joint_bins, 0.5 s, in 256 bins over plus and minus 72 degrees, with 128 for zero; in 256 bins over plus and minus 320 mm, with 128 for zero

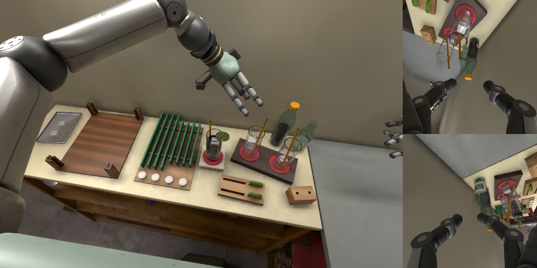R joints 107 67 -129 56 -46 58 -52, 603 -536 241, 35 60 -71, -87 50 -1, 23, tips 0 -21 145, 23 102 129, 0 20 147, -23 101 130. L joints 89 26 -79 85 -61 12 -9, 625 -56 324, 12 -64 -76, 95 28 -9, 43, tips 0 31 145, 23 -103 129, 0 -30 146, -23 -102 129. Torso joints 859. Base. Head 8 52. Camera 131 8 718, 61 9 -79, 14 -99 0

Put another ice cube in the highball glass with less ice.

128 128 128 128 128 128 128 48 128 128 128 128 128 128 128 128 128 128 128 128 129 158 130 138 124 130 133 87 128 128 128 128 128 128 128 128 128 128 128 128 128 128 128 128 128 128
